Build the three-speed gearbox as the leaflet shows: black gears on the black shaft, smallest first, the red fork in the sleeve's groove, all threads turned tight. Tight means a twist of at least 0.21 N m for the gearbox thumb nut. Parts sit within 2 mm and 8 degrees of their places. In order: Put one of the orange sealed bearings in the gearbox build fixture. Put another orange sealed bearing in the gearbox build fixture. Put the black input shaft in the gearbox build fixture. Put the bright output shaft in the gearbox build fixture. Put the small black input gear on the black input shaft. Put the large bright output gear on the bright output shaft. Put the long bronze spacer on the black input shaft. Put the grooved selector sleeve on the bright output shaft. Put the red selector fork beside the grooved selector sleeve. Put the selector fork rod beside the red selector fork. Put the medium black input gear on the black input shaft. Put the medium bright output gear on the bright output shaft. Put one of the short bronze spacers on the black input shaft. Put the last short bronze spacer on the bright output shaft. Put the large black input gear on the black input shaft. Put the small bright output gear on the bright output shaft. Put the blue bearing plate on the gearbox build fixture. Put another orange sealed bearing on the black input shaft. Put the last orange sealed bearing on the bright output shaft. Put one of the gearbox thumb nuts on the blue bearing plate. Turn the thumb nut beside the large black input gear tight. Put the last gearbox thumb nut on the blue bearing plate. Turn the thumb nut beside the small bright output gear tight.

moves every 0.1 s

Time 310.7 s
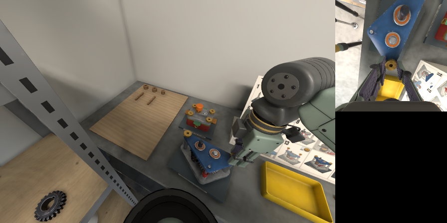C545 R553588293500600500533500594026e577546208 E503544

R500499500500558500500e500499501
R500499500500558500500e501500501
R499499500500558500500e500499501
R500499501500558500500e501501501
R500499501500557500500e500499501
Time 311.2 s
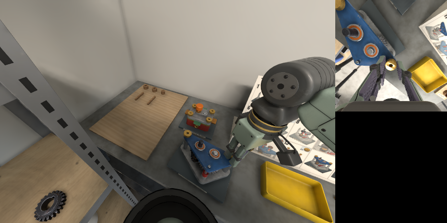C545 R553588293500600500598500520026e577547208 E503544

R500499501500558500500e500499500
R500499501500557500500e500499500
R500499501500558500500e500499500
R500499501500559500500e500499500
R500499501501557500500e501501501
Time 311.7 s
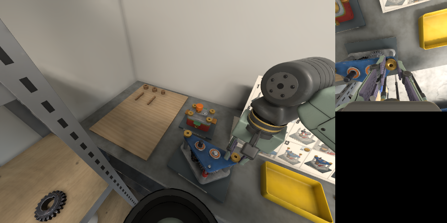C545 R553589293500600500568500426026e577546208 E503544

R500499501501558500500e500500500
R500499501500558500500e501501501
R500499501500558500500e500500501
R500499501500558500500e501501501
R500499501500558500500e500500500
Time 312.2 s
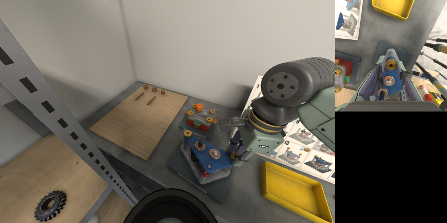C545 R553589293500600500471500404026e578547208 E503544

R500499501500558499500e500499500
R500498500500553500500e499498500
R500498500500536500500e500499500
hold
hold
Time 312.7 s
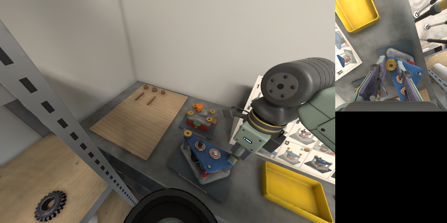C545 R553589293500600500421499438026e577547208 E503544

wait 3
R500497500
hold
hold
R500496500500498500510
R500496500500493500509e500499501
R500496500500475500500e501501501
R500500500500455500500e508513506
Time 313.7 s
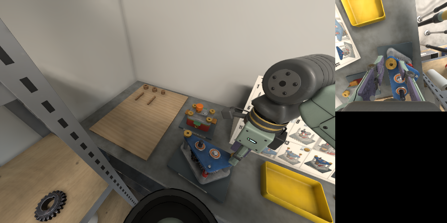C545 R553587293500600500438500422035e578547208 E503544

R500501500500445500500e509514506
R500501500500442500500e506509504
R500500499500442499500e500500500
R500500500500442500500e501502500
R500500500500442500500e500500500
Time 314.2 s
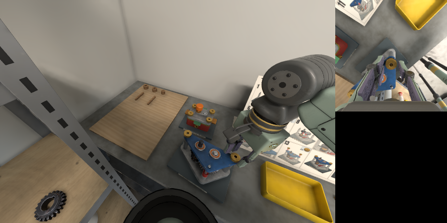C545 R553588293500600500535500407035e580551210 E503544

R500500500500441500500e501501500
R500500500500443500500e499499499
R500500500500443500500e498498499
R500500500500442500500e499498499
R500500500500442500500e502503502
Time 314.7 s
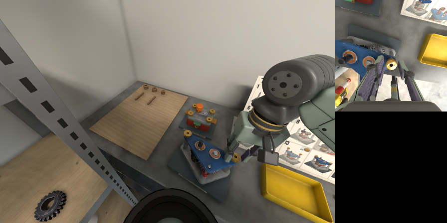C545 R553588293500600500598500482035e580551210 E503544

R500500500500441500500e502502501
R500500500500442500500e501501501
R500500500500443500500e499498500
R500500500500442500500e498497499
R500500500500442500500e499499499
